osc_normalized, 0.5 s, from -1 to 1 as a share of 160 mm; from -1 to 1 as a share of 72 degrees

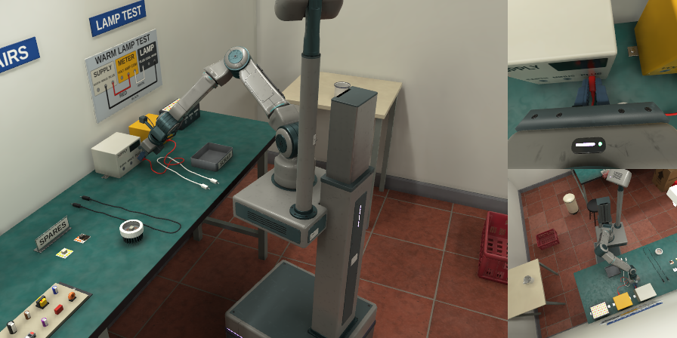R 670 184 39, 61 15 -78, 23 -97 -1, 11. Base. Camera -768 1280 1008, 53 -68 -51, -79 -61 -1

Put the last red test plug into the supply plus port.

[-0.049, -0.006, -0.003, -0.003, 0.009, 0.000, 1.00, 0.002, 0.000, 0.000]
